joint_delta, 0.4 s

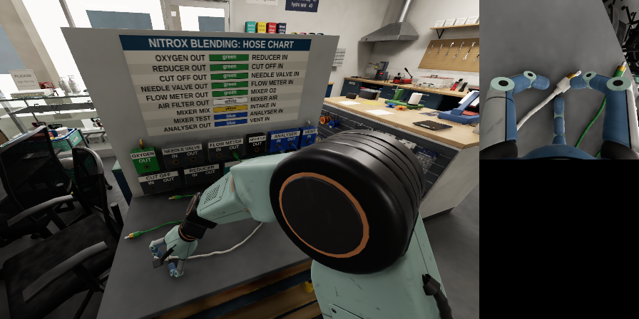R joints -24 16 111 46 29 -30, 423 305 9, 14 51 -85, 95 18 26, 36, tips 0 -25 132, 23 13 132, -23 13 132. Torso joints 149. Base. Head -17 32. Camera 68 183 562, 81 -25 -52, -30 -95 0

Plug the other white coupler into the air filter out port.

R500501503507494488491t500504500i496498500m504498500 B500500500
